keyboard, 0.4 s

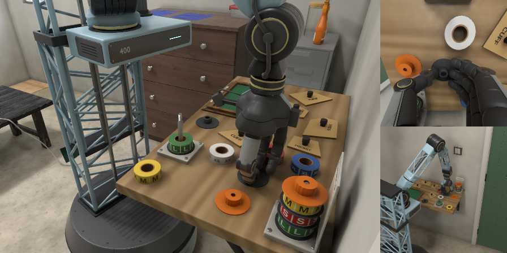R 134 373 461, -1 100 1, 53 0 85, 25, tips 0 -25 176, 30 23 178, 0 24 178, -30 23 178. Camera 400, 0 51 86, 100 0 0

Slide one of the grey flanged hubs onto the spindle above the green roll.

> x18 thumb 0 4 -2 index 0 -3 -1 middle 0 -3 0 ring 0 -3 -1
